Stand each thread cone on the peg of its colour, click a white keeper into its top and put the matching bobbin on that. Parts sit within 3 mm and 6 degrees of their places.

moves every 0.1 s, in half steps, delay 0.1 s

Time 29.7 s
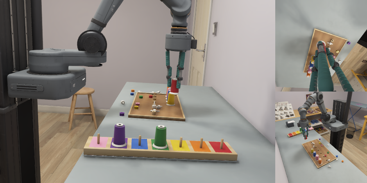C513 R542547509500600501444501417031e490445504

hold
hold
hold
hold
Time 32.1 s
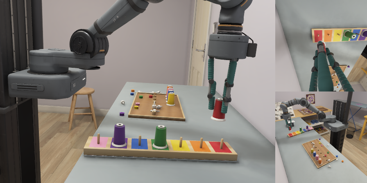C513 R563550425499600501425500434031e513468450

R506534489
R501516502
hold
hold
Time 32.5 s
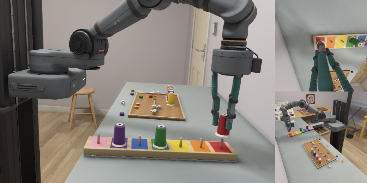C513 R564556422500600500425500434031e513469450

hold
hold
hold
hold
R502510499
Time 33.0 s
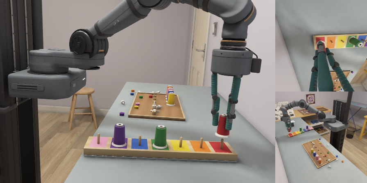C513 R564556422500600500425500434031e513469450

R502522499
R500532500
R500536500
R501536502
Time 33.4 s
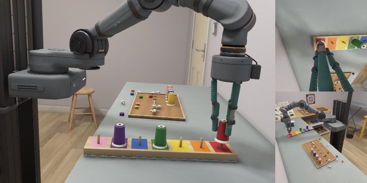C513 R564563422500600500425500434031e515471449

R500530500
R500516500
R500504500
hold
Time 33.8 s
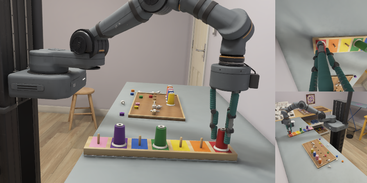C513 R564567422500600500425500434031e515473449

hold
R500500500500500500511
hold
hold
R500500500
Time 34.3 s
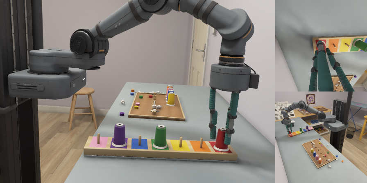C513 R564567422500600500425500434042e515473449

hold
hold
R500488500
R500468500
R499446512500498500504
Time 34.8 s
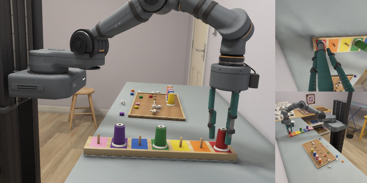C513 R564565422500600500425500434042e515471449

R494434536501494502500
R491442566501486502500
R488464589498478501500
R485484602498472501500
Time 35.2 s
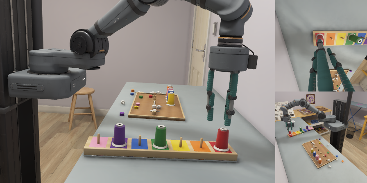C513 R563553432500600500430500429046e511462458

R485494606501468502500
R484500604501466502500
R484502604501466502500
R485502606501468502500
